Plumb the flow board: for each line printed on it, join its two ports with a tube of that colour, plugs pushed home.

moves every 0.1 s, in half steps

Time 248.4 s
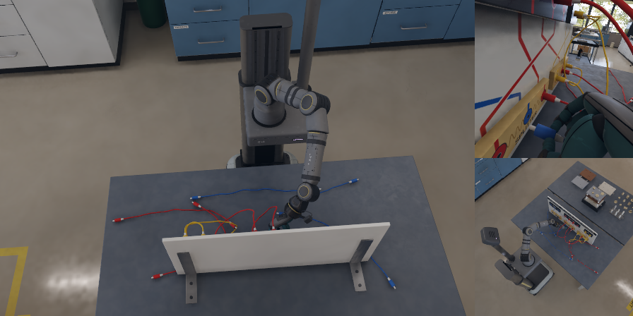C557 R525874398501581441400499498003t514527590i516547591m506538552e561805500

R449526484
R472512491
hold
hold
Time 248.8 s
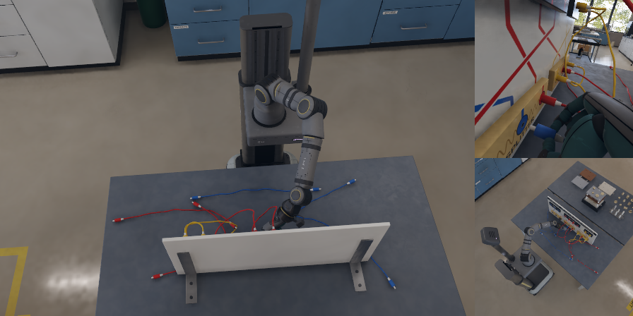C557 R520876396501581441400500498003t514527590i516547591m506538552e558807497

R498500500
hold
R500500498
R502500494504502500500
R501498488506504500500
R501498486
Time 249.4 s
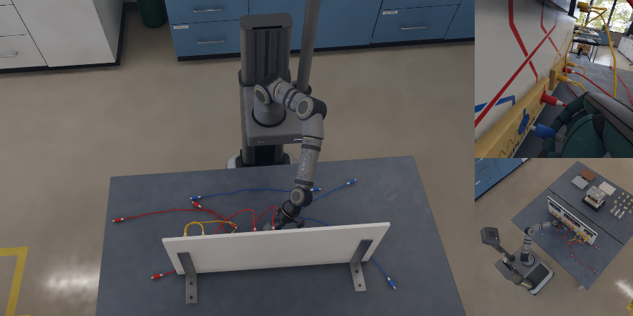C557 R521877395501582442400500499003t514527590i516547591m506538552e558808496

R499498486504502500500
R499500488502502500500
R501500488500502500500
R500500492498502500500
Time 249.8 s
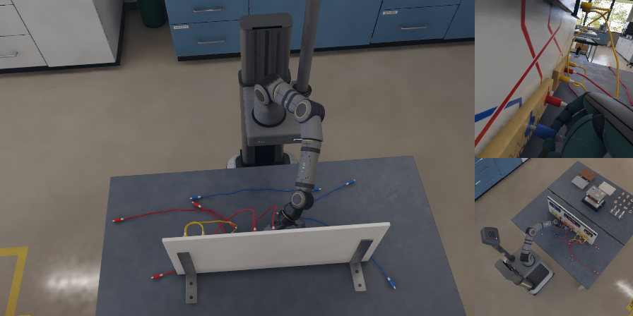C557 R521877394500582443400500500003t514527590i516547591m506538552e556809494

hold
hold
hold
R502498492498504500500t504519490i504483489
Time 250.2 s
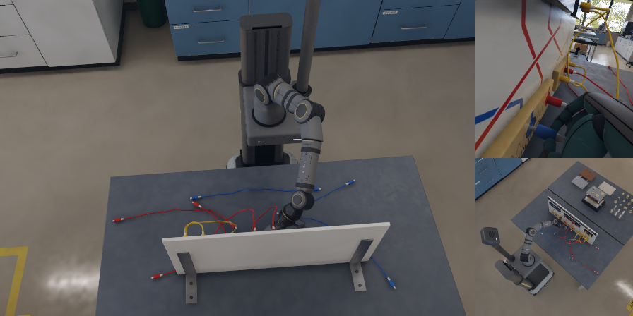C557 R521876393499582443400500501003t513527590i516547591m506538552e556810494

R502498490496508500500t506527481i506476479m500499501
R503498486492510500500t506529478i507475476
R503498484492512500500i507474476
R505498484492512500500t507529478
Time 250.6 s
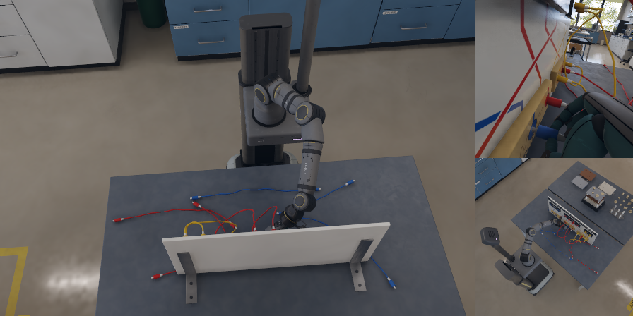C557 R521876393495580440400499507001t511529590i515548591m506537553e557812493

R505498482492510498500m500501499
R505500484494508498500
hold
hold
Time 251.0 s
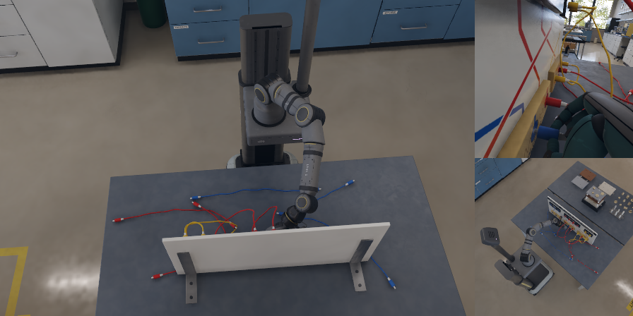C557 R521876392493578438401500512001t510529589i515548591m506538552e557814493

hold
hold
R503498486498500500500
R503498484496502500500
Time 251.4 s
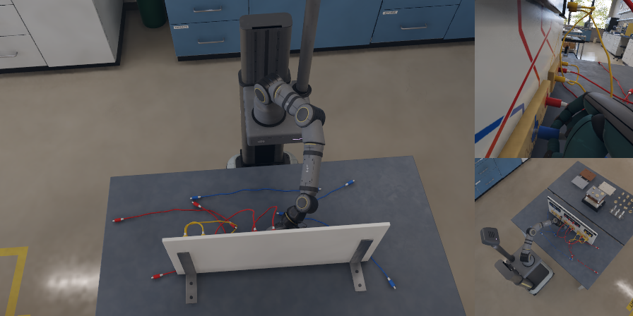C557 R521876392492578438401500512001t510530589i515548591m506538552e557815493

R505500480496506500500
R507500478498508500500
R509500476
R509498476
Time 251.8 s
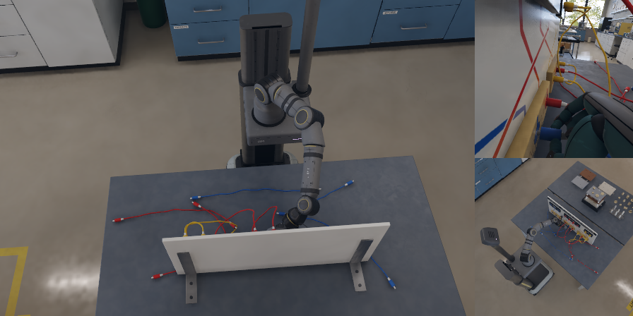C557 R521876391489578438401500517000t507531588i515548591m506539552e557817491

R509498476t511527479i507472475
R509498480498498500500
hold
Rt513525482
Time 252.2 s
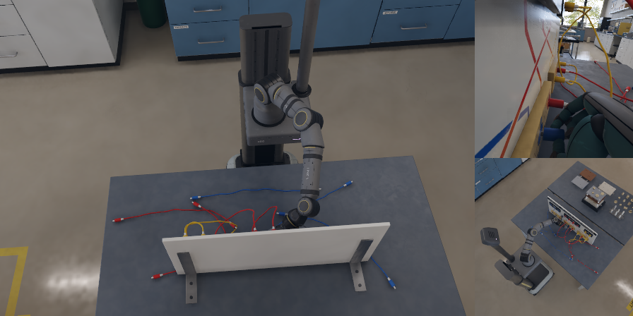C557 R521876390489577437401500517000t505533587i516549592m506539552e556818491

hold
R509498488
hold
R510498490
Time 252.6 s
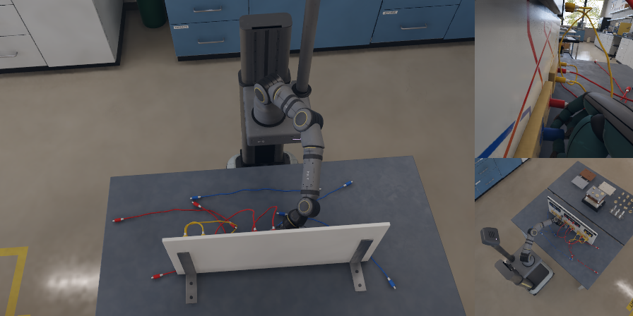C557 R521876390489577437402500517000t505533587i516549592m506539552e556818491

R512498490
hold
R513498485
R513498483
R513498481
hold
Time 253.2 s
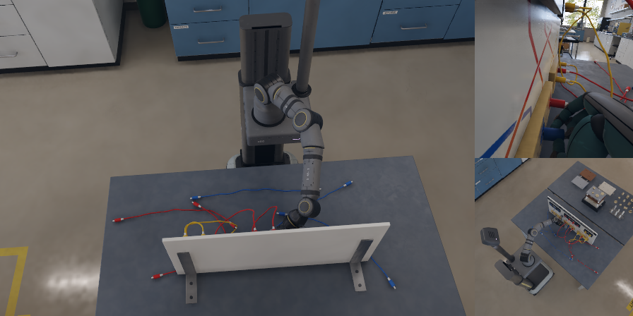C557 R521876389489577437402500518000t505533587i515549592m506539552e556819490

hold
R513498483
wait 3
R502498496500484500500
R494500504500474500500t511519487i505475482
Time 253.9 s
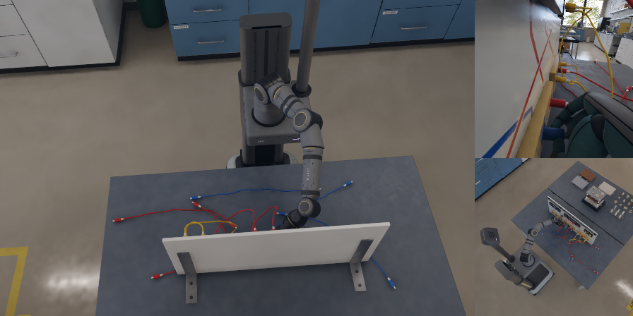C557 R521876389490577437401500517000t505534587i515549592m506539552e556818491

R492500508500476500500t504507497i502490496
R494500506500484500500t499500499i500500501
Rt498500499i499501500
Rt499500498i499502499
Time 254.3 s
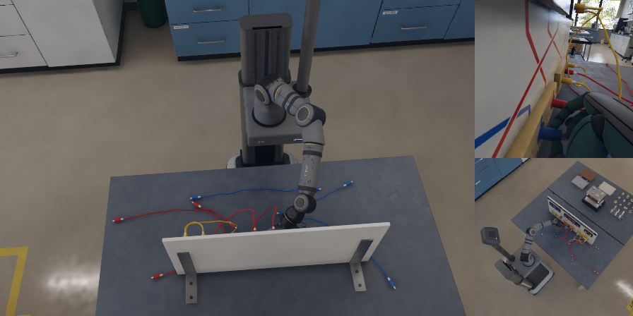C557 R521876390496577436400500506002t505530589i516551593m506538552e558814493

Rt500500499i500502499
Rt502495500i499505499m500500502
Rt505489503i498509499m500499505
Rt508488503i499506499m500498506
